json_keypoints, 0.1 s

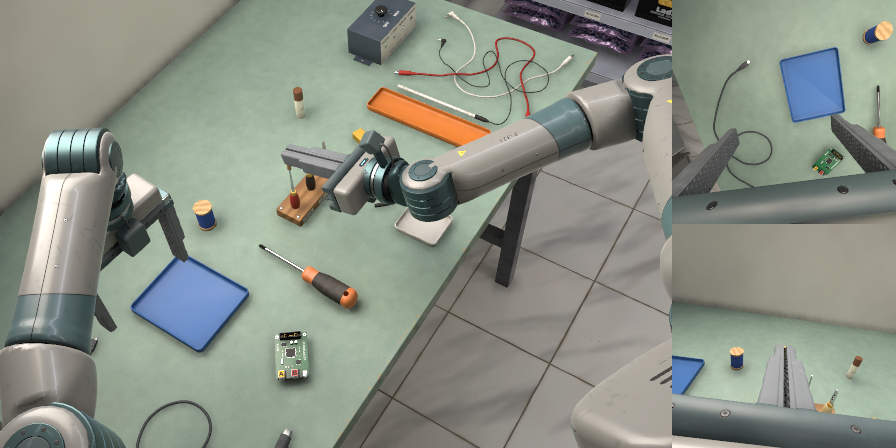R 732 -335 156, 96 5 -28, 5 -100 0, 3. L 734 -18 177, 0 0 -100, 0 -100 0, 128. Camera 133 236 1056, 41 -45 -80, -79 -61 -6
{"right": {"points": [616.9, -341.5, 189.5, 731.3, -324.2, 155.7, 732.5, -346.7, 155.8]}, "left": {"points": [734.6, -18.3, 297.1, 734.4, -92.0, 177.0, 734.3, 56.0, 177.3]}}

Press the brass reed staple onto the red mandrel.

{"right": {"points": [617.0, -342.0, 183.5, 731.4, -323.9, 149.7, 732.7, -348.0, 149.9]}, "left": {"points": [734.3, -18.1, 297.3, 734.2, -91.9, 177.2, 734.2, 56.1, 177.4]}}
